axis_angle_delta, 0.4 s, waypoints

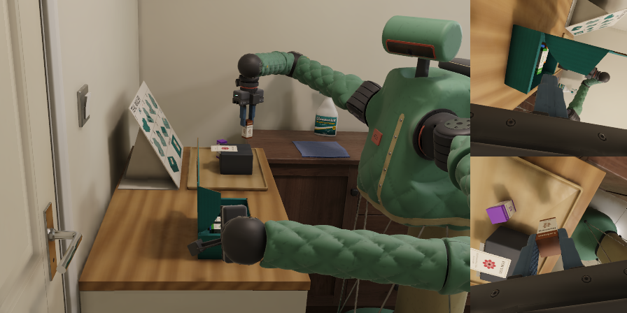R 484 -397 141, 0 0 -100, -92 -39 0, 28. L 765 374 125, -8 -93 -37, -3 -37 93, 0. Camera 1033 1337 647, -27 -90 -33, -96 27 4

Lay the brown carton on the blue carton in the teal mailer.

right position: 2.6 7.0 2.4; rotation: -0.42 -0.44 0.79 7.8; gripper: 2.7
left position: 0.1 0.0 -0.1; rotation: -0.65 0.74 0.15 0.1
